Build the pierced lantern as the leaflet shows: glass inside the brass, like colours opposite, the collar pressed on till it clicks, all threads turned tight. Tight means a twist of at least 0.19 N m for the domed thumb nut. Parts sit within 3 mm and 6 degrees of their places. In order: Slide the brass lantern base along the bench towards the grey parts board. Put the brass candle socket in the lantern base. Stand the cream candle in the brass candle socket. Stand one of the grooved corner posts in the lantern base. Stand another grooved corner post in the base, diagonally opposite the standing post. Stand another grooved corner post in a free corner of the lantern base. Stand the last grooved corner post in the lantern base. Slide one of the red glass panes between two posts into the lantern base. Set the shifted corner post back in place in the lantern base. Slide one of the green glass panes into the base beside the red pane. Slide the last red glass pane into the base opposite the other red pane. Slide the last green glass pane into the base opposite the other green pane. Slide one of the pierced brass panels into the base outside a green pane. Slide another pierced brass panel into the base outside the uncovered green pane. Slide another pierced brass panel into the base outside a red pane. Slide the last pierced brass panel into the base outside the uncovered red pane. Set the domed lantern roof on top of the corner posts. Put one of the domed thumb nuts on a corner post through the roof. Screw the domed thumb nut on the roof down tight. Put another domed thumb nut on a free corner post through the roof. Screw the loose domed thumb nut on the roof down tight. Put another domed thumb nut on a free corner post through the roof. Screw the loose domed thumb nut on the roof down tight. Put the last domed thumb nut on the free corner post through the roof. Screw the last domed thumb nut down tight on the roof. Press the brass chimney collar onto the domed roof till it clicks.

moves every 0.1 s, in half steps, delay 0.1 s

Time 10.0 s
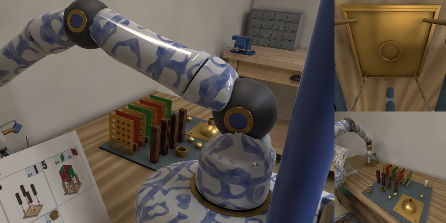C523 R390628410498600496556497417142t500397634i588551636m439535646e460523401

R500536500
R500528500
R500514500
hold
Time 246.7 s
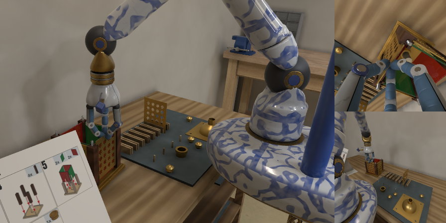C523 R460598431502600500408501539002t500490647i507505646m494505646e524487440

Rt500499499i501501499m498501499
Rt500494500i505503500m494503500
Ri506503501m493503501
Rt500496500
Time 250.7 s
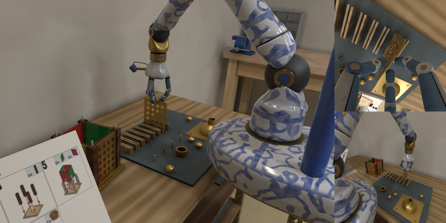C523 R492602516500600500553500585018t500483646i515509647m485509647e531487468

hold
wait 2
Rt500504500i495497500m505497500
hold
Rt500505500i495497499m505497499
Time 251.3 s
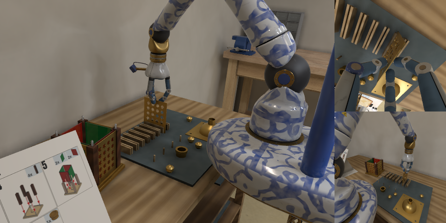C523 R492602516500600500553500585012t500486646i512507647m488507647e531487468

Rt500505500i495497499m505497499
Rt500504500i495497500m505497500
Rt500501500
Rt500499500i501500500m505497500
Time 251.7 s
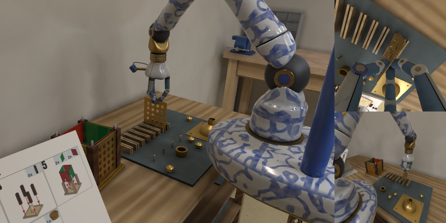C523 R492602516500600500553500585003t500489647i507505647m492505647e531487468

Rt500506497i494496496m506496496
Rt500515492i483489487m517490487
Rt500523486i473485478m525485478
Rt500523485i473484477m526485477
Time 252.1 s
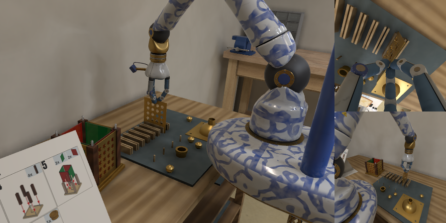C523 R492603516500600500553500585000t500491646i506503646m495503646e531487468

Rt500522486
Rm525485478
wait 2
R500480500
R500458500
R499434498
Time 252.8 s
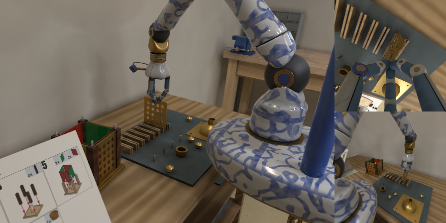C523 R492600516500600500553500585000t500491646i505503646m495503646e533485467

R496418495500496500500
R487406484500488497500
R477404472500482497500
R462416453502472496500
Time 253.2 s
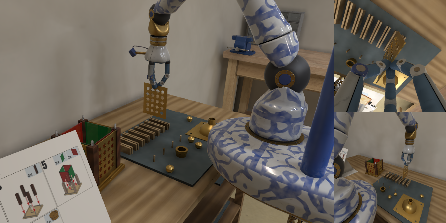C523 R490582514500600500548500588000t500491646i505503645m495503646e539479461

R451432439501462494500
R442450428502454493500
R437464422502450493500
R433474417502448493500
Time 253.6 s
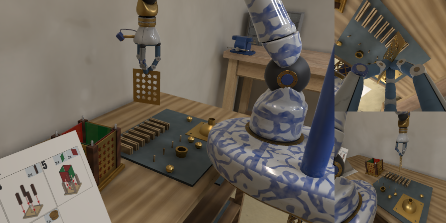C523 R480569500504600503520497598000t500491646i505503645m495503646e539477454

R433480417501446494500
R433480417502446496500
R433480417502446496500
R435480416502446493500
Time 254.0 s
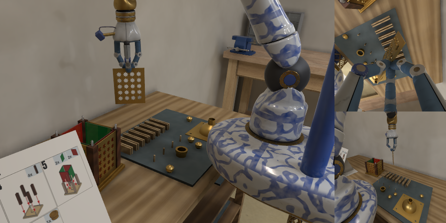C523 R466564483506600507480495598000t500491646i505503645m495503646e534480449

R433480417502448493500
R433480417503448495500
R435480416502448496500
R435480416502448496500
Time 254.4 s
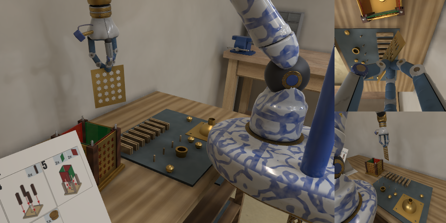C523 R452560465507599512444494582000t500491646i505503645m495503646e525486444

R435480416503446495500
R435482419503446495500
R436486421502450493500
R447510435502460496500
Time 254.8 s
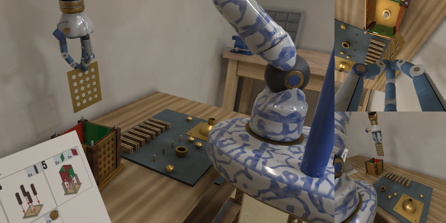C523 R438556447506599516416496554000t500491646i505503645m495503646e514497438

R462536453502470499500
R480542475500484500500
R492534493500494500500
R498518501
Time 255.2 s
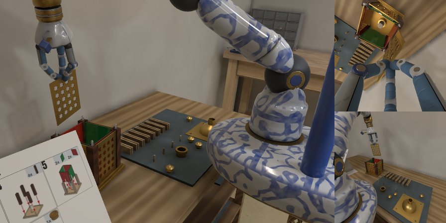C523 R431563438505598518407497538000t500491646i505503645m495503646e509504435

R501504502
hold
hold
hold
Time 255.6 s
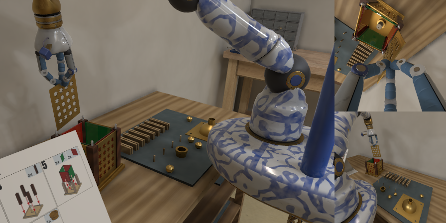C523 R431565438504598518407497537000t500491646i505503645m495503646e509504435

R498502501500502500500
R498504501502502499500
R500506503502502499500
R500506503502502499500
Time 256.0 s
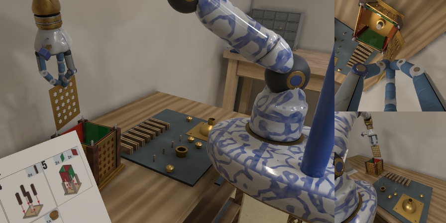C523 R431565439505598518408498538000t500491646i505503645m495503646e508505435

R498508501
R500510500
R500510500
R500508500
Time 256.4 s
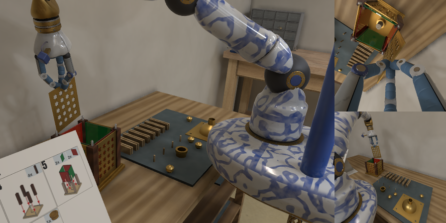C523 R430567439506598519408498539000t500491646i505503645m495503646e508505435

R500506500498500501500
R501502502494500502500
R501500502493500503500
R503502503493500503500
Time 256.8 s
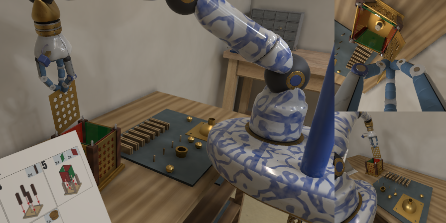C523 R430569439505599516408498539000t500491646i505503645m495503646e509504436

R503502503493500503500
R505502506493500503500
R505502509493500503500
R503502510493500503500
